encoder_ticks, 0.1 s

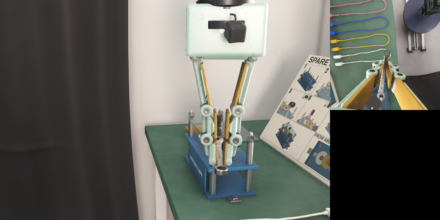R joints 56 34 120 0 26 140, 391 -541 153, 0 0 -100, 27 96 0, 12. Torso joints 202. Base. Camera -144 -348 370, 95 -17 -25, -18 -98 0
2688,2435,3411,2045,2344,3638,12,202,0,0,2048

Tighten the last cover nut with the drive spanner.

2693,2422,3409,2049,2362,3622,0,202,0,0,2048
